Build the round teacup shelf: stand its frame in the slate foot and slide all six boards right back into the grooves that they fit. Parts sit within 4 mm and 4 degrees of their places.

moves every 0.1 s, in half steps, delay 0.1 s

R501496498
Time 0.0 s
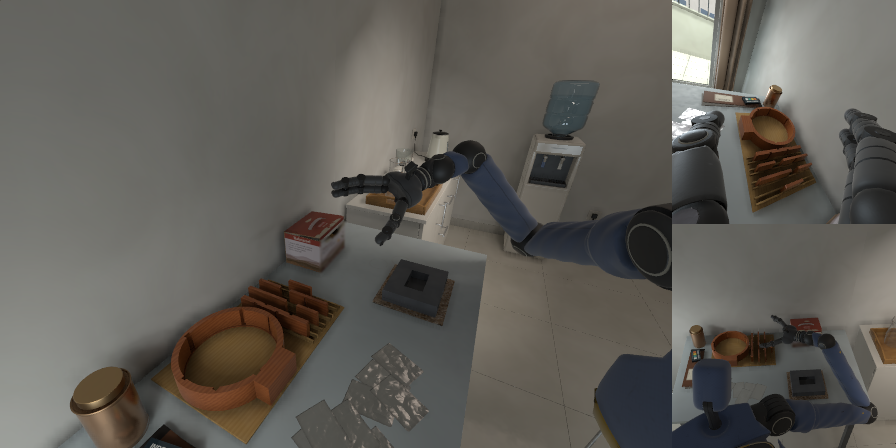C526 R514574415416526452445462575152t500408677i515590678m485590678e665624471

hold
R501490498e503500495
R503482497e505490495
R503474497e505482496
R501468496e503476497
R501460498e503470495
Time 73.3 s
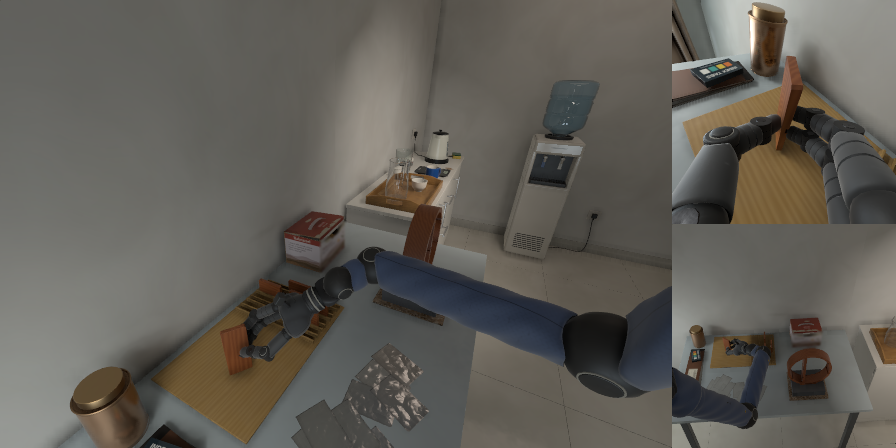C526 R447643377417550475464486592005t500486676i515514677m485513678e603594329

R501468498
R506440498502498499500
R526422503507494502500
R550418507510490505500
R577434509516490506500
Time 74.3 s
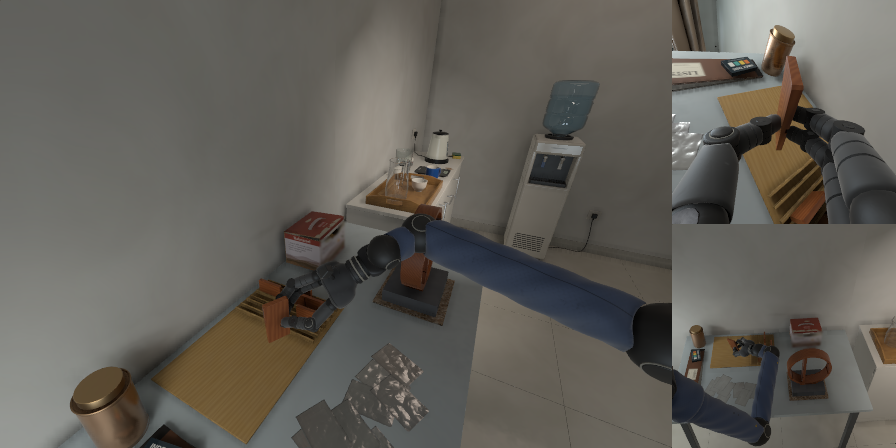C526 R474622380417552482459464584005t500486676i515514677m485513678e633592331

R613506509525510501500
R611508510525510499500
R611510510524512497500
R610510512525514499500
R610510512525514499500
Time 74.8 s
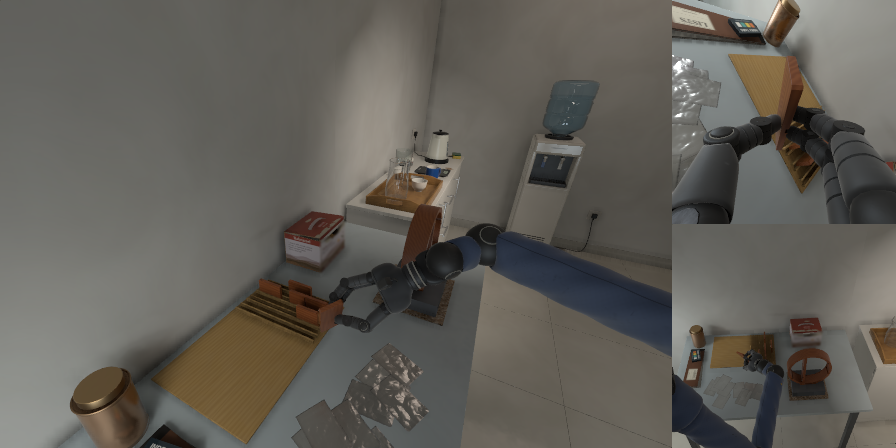C526 R504624384417555502466446577005t500486676i515514677m485513678e661592314

R610510512524514497500
R609512517524516497500e563496407
R607512519524518495500
R606512520524518495500
R605510524524518495500
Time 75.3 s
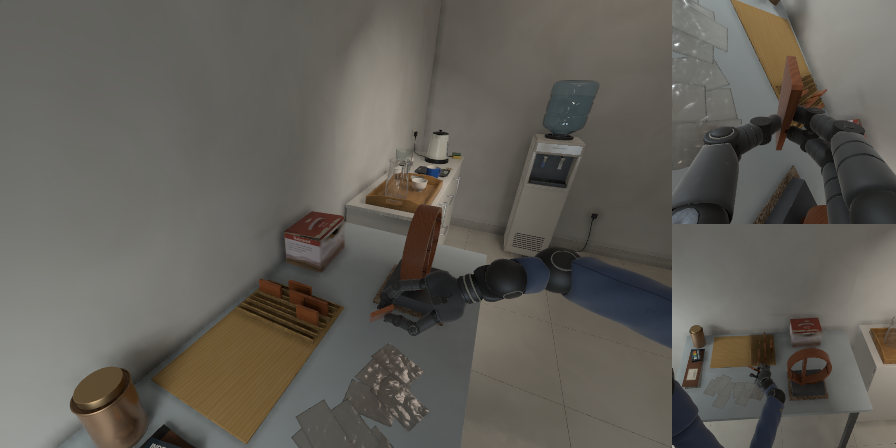C526 R531627389420555524473431568005t500486676i515514677m485513678e682590290

R604510528526520495500
R602508531526522495500
R599506534526522495500
R597504541526520495500
R591502549526520495500
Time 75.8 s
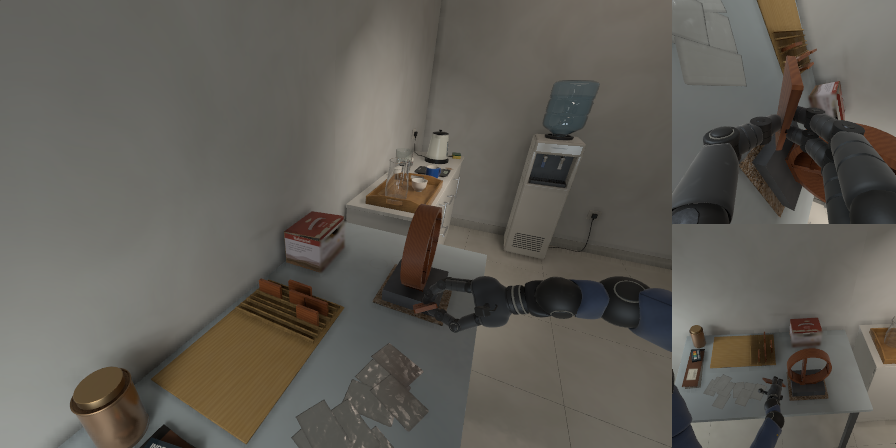C526 R563629398430550551481418553005t500486676i515514677m485513678e691588266

R587500556527522494500
R580498562527522494500
R573494573528520496500
R561490582530516496500
R549488590532514495500
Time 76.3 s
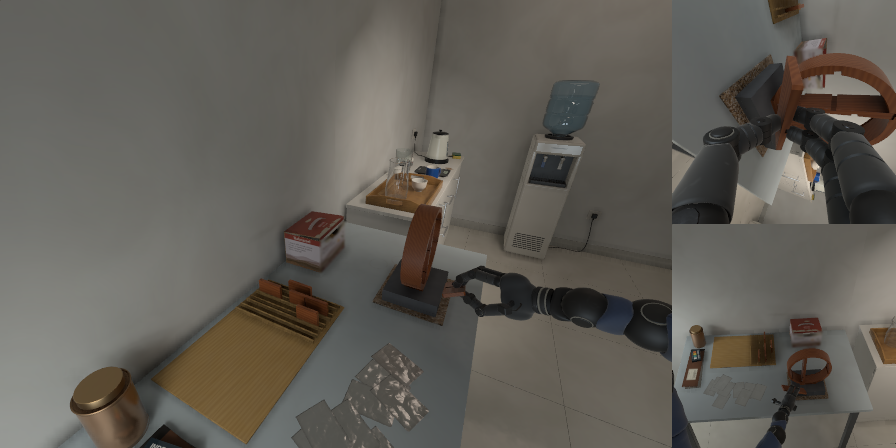C526 R587629416443537573485408535005t500486676i515514677m485513678e690589255

R532486599532510495500
R515486602532506495500
R497484599530502496500
R485488585526500495500
R471490558516500498500
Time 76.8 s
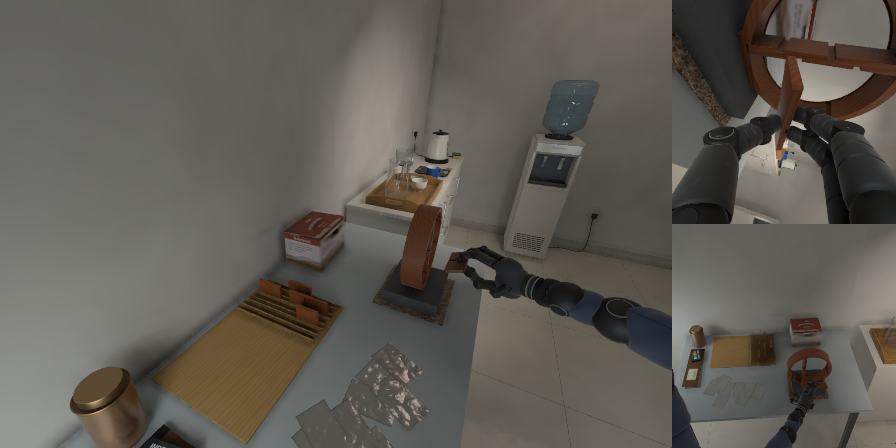C526 R596626440449519584482402511005t500486676i515514677m485513678e683593268

R463494531
R472494512
hold
R496498499
hold
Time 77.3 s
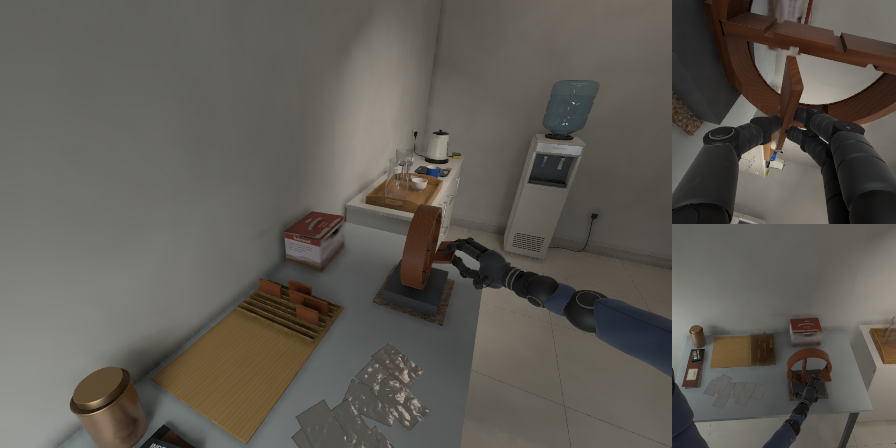C526 R591624451449512585481402502005t500486676i515514677m485513678e677596276

hold
hold
hold
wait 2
R495498497
hold
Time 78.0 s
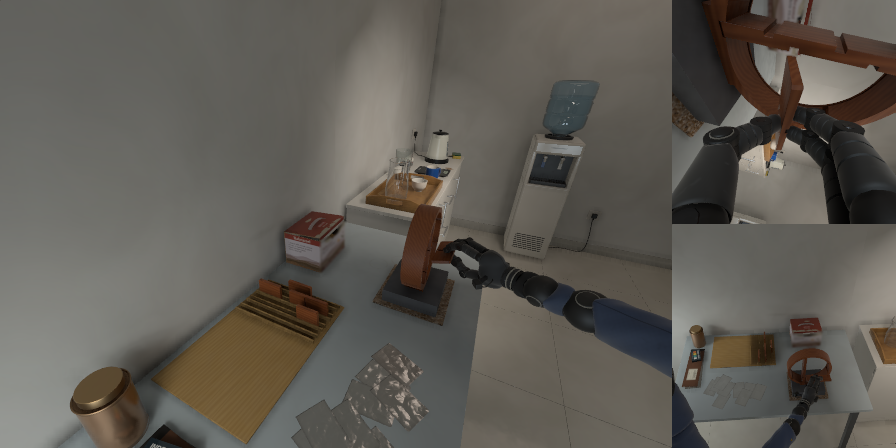C526 R590624451449512585481402502005t500486676i515514677m485513678e677596277

hold
R499498498
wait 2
R495496497501498498500
R491494498503496495500
R490494501
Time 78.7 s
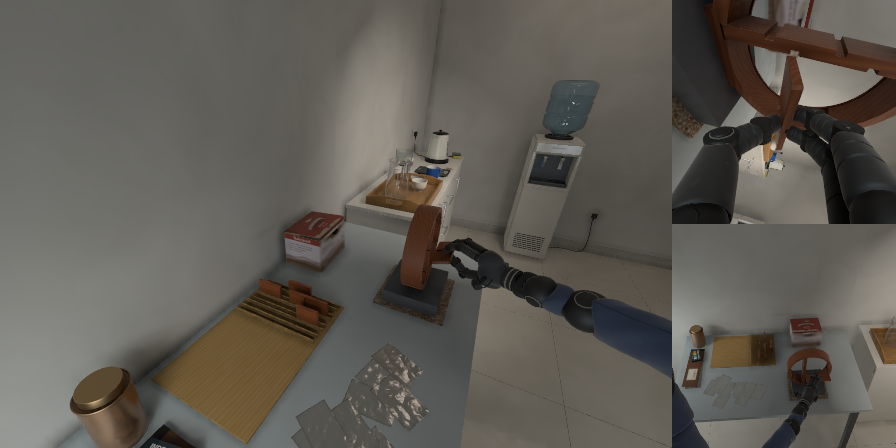C526 R589624451449512585480402501005t500486676i515514677m485513678e677596277

R490496503
R492494502
R494490502
R498490499
R498492499502500501500
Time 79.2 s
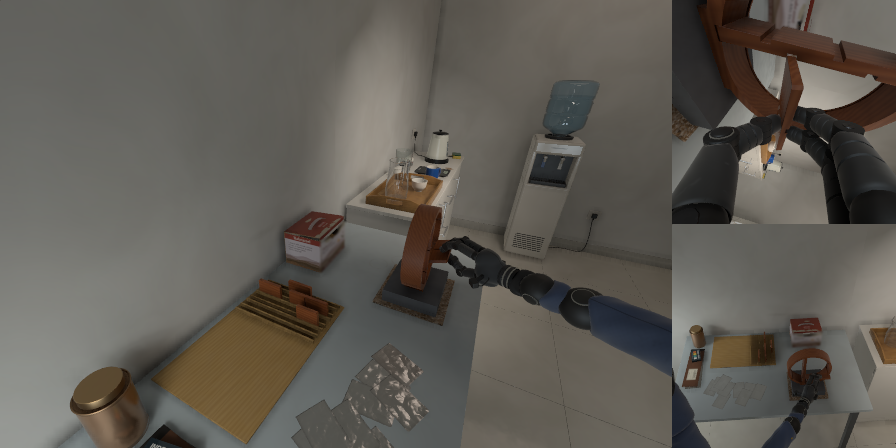C526 R588624452448512585479402501005t500486676i515514677m485513678e677595278

R498500499507500510500
R498510501512500521500
R496514499516500527500
R492516500514500527500
R492514500513500523500
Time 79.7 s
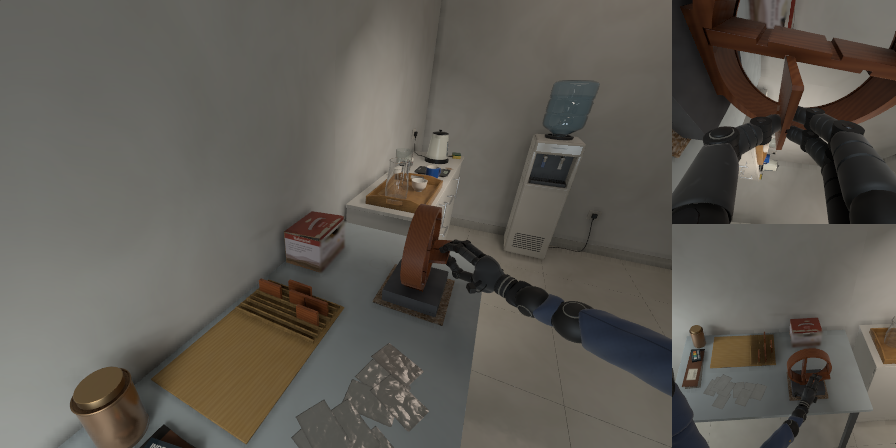C526 R587625452447496585494401492005t500486676i515514677m485513678e670599277

R492508500509502516500
R496504499505502509500
hold
hold
hold
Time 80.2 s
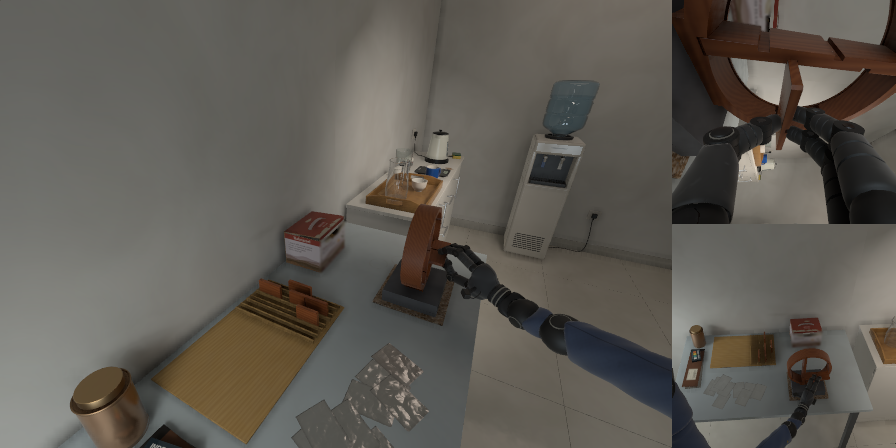C526 R586627453449486585505401486005t500486676i515514677m485513678e662603277

R487496506
R476496511
R471498515
R472498512
R474496512499498498500
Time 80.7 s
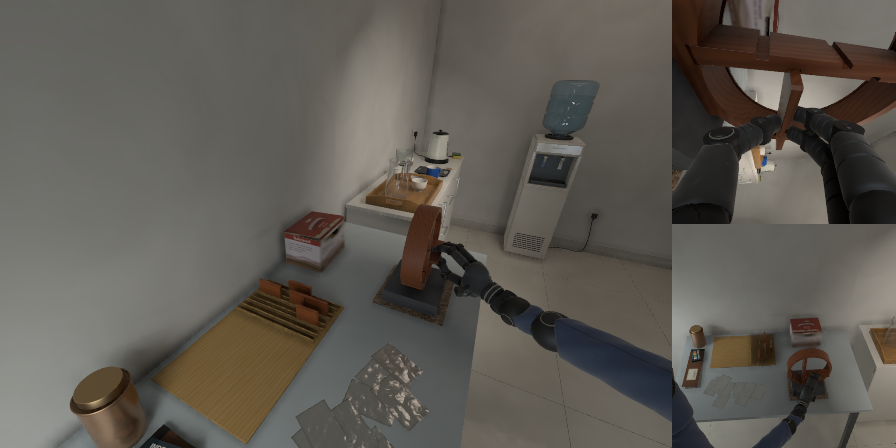C526 R581627456449486585505401486005t500486676i515514677m485513678e659603280

R476496511
R481498507
R487498504
hold
hold
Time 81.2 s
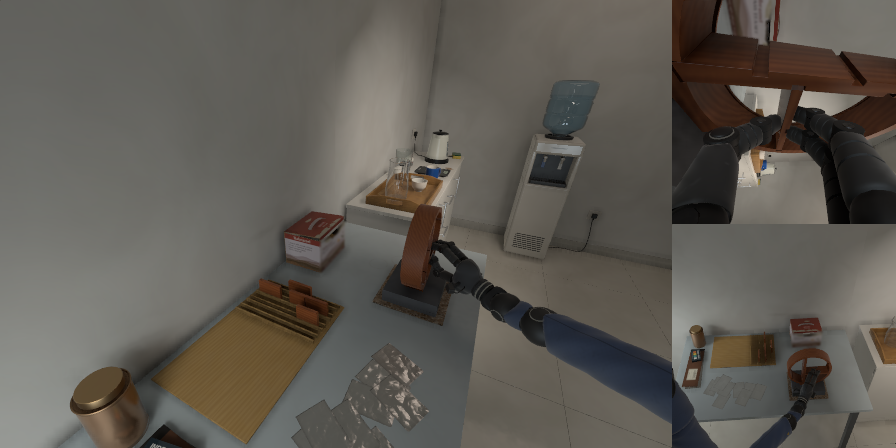C526 R576627458448486584504401487005t500486676i515514677m485513678e656604283

hold
Rt500508497i500494498m500493498
Rt500501500i500499500m500499500
Rt500498500i500501500m500501500
Rt500497500i500503500m500503500
Rt500496499i500504499m500504499
Rt500495500i500505500m500506500
Ri500503500m500504500
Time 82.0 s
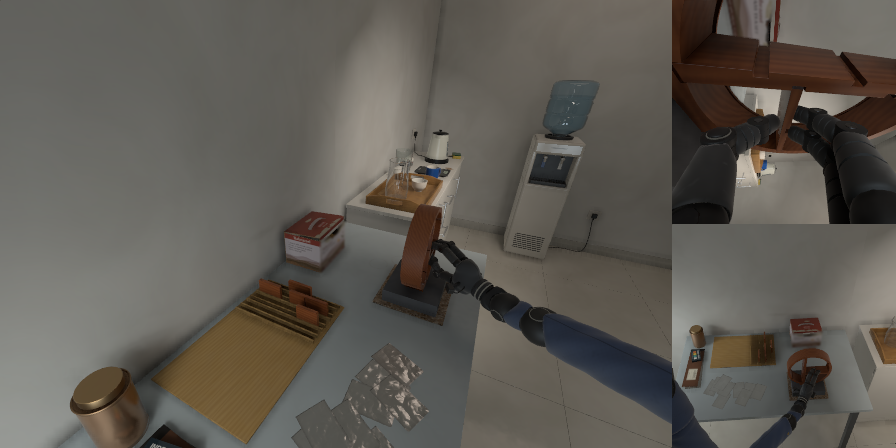C526 R576627458448487584504401487011t500483676i515517678m485516678e656604283

hold
Rm500501500
Re511494516
Rt500499501e526486524
R502496499e528484525
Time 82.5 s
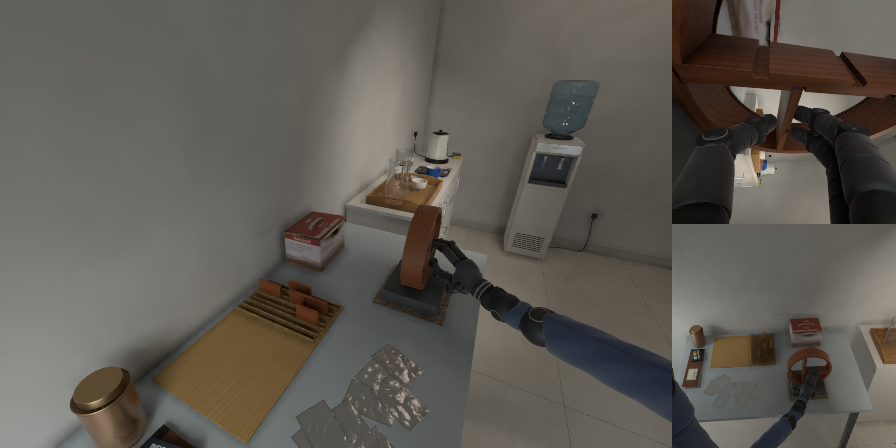C526 R576627458448487584504401487018t500479676i515520678m485520678e658603284

R520496490t500499500e531486508
R542496473e535490484
R560492456499500504500e542490459
R563480443496500509500
R547468426488498516500
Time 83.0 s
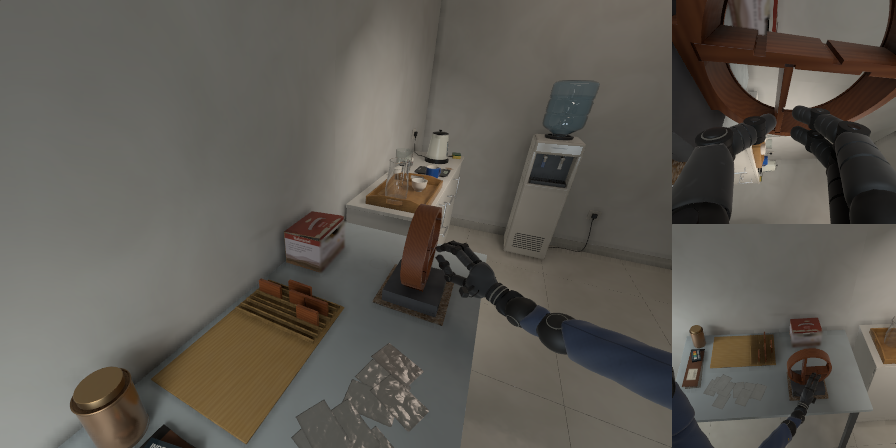C526 R584627453448487584505401487019t500478677i515520678m485520678e668600281

R525452414482496524500
R510438410481494526500
R502432412482492524500
R488426420482488518500e552470448
R476422430483484513500e563462472
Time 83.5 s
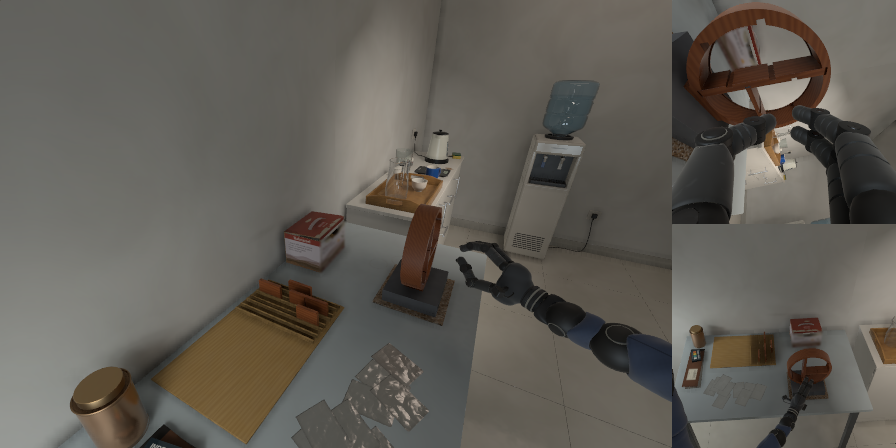C526 R591612428447491584526404506020t500478676i515520678m485520678e678597257

R455422444483482507500
R437424460484478501500
R417432478482476495500
R405444494481476491500
R396456507480478489500
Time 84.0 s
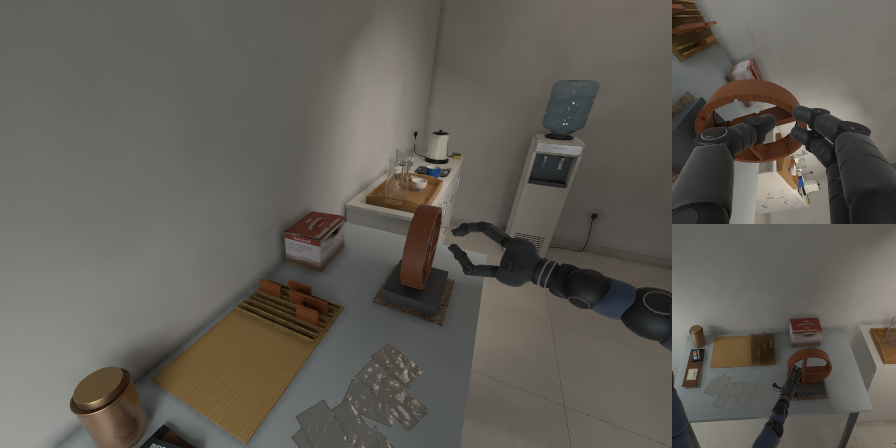C526 R575593417433504574525407528020t500478676i515520678m485520678e692588257

R394468514478478490500
R393478518478480490500
R392484521478484490500
R392492523476486490500
R393498525474488491500e458478643
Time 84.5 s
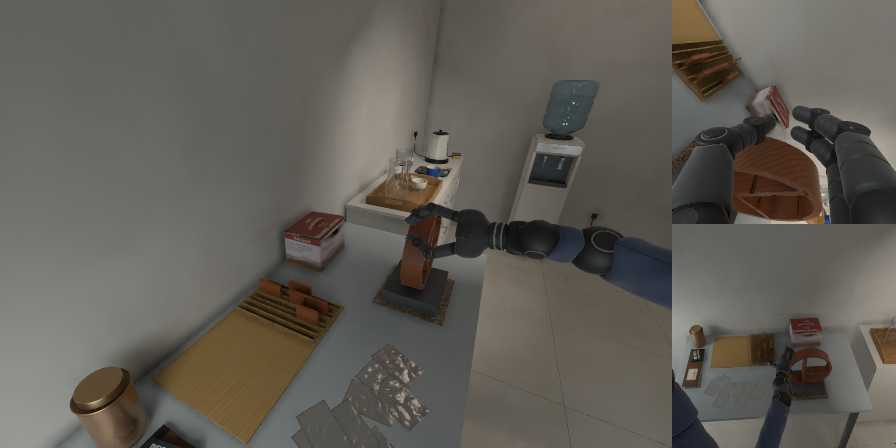C526 R546588421423524559510413549020t500478676i515520678m485520678e691584289

R393504526474490489500
R393508525474492489500
R395510526473496491500
R395514526471498492500
R397518525471500492500
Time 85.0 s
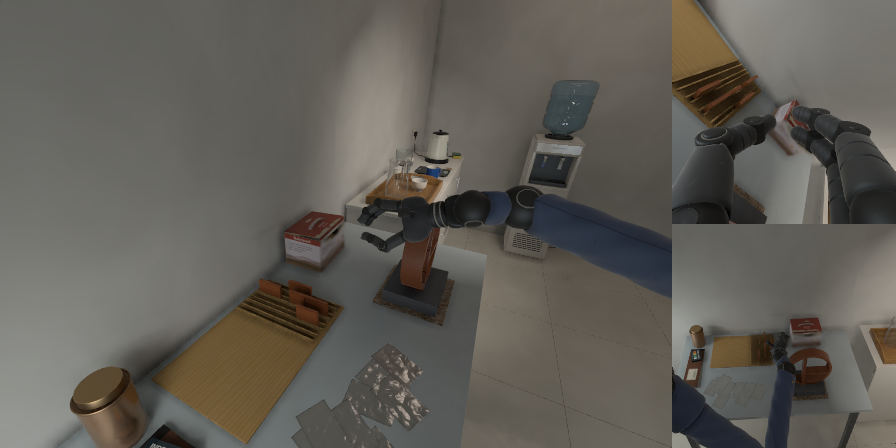C526 R517591429422543545500428569020t500478676i515520678m485520678e675580323

R399522525471502492500e402476601
R398526523470504490500
R400528522470506490500
R404530521470510490500
R410530520470512490500
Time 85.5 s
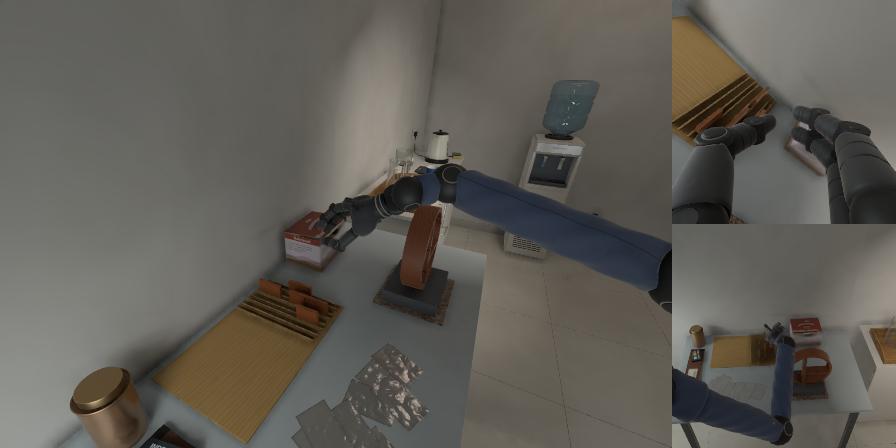C526 R489600436427560534499450587020t500478676i515520678m485520678e647576348

R417530515472514489500
R425530513472514489500
R431530512474516489500
R434530510476518488500
R438532509478518488500
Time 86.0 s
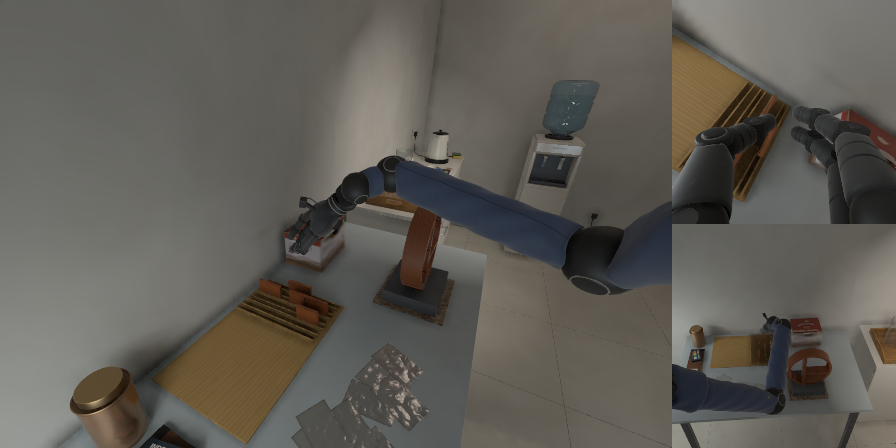C526 R470609441436572526507472596020t500478676i515520678m485520678e616572359

R444532508477520486500
R447534505477524486500
R451532504480526483500
R457532502482526480500
R463530500482526480500
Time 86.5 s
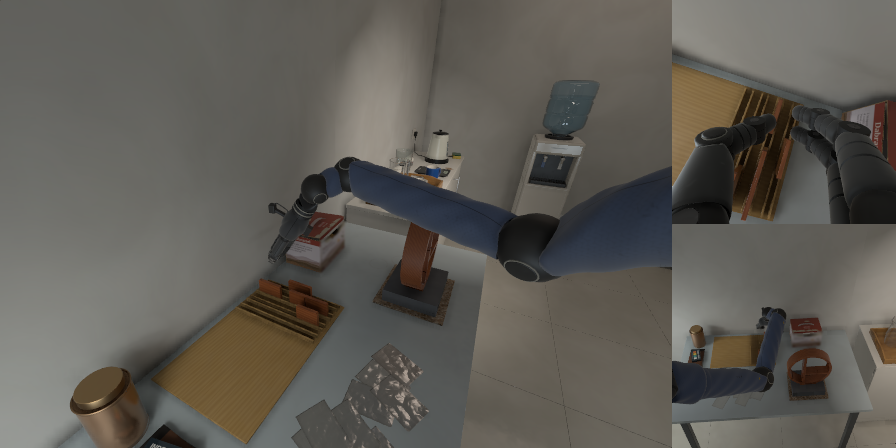C526 R453621444453586520527492596020t500478676i515520678m485520678e587567361

R468532497484526480500
R474536497488524481500
R480544497491522482500
R491546496495514489500
R499540496
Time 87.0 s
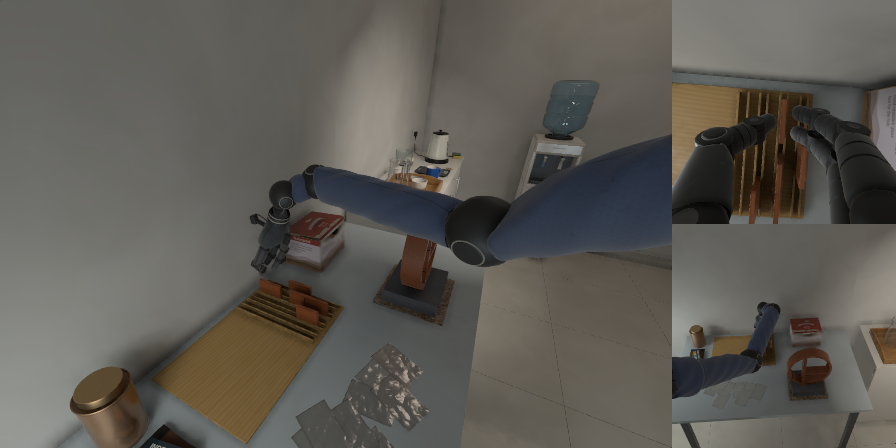C526 R446633444472595516546499589020t500478676i515520678m485520678e562558360

R503524497
R503504497
hold
R503496497500500500500
hold
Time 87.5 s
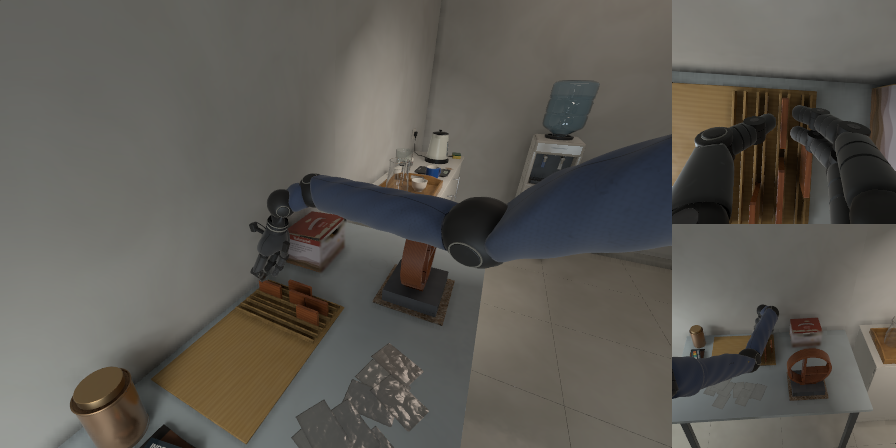C526 R446638444473595516547498588020t500478676i515520678m485520678e560558359

hold
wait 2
R503494495
R505492496
R505492496
hold
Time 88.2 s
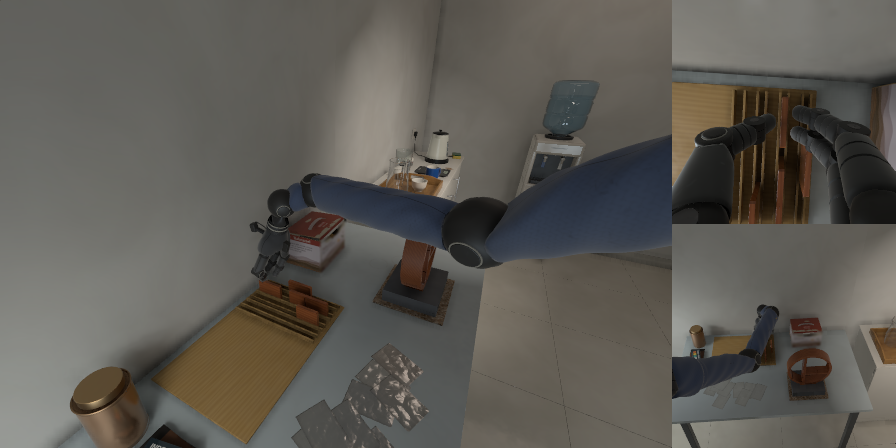C526 R446638444473595516547499588020t500478676i515520678m485520678e560558359

hold
R503510497e490486507
R505526496501500498500
R506532498
R503530497
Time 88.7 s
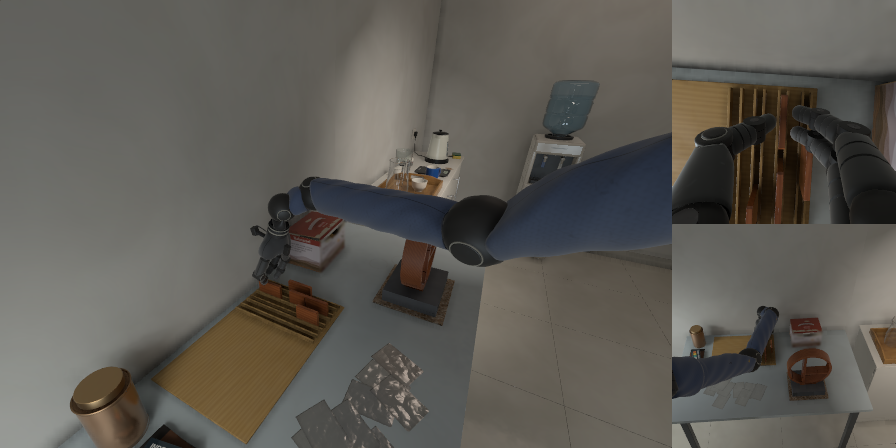C526 R447641444474595516547498588020t500478676i515520678m485520678e560558359

R503524497
R503520495
R503508495
hold
hold
